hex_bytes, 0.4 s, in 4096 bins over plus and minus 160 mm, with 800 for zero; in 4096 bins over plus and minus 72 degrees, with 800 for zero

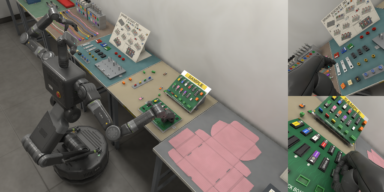R 219 1323 1096, 2 100 1, 77 -2 64, 0, tips 17 39 105, 19 52 106, 6 44 74, -10 41 66, -21 39 60. L -554 1109 1836, 0 100 0, -70 0 -71, 96, tips 15 12 123, 21 -106 124, 4 -106 125, -13 -107 122, -28 -104 102. Base. Camera 1346, 3 70 71, 100 -5 0

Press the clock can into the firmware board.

80080E6F8800800800ECC8077768007F18AA8028008008008008008008008008008117F07FF800800800000800800800800800800800800800800800800800800800800800800
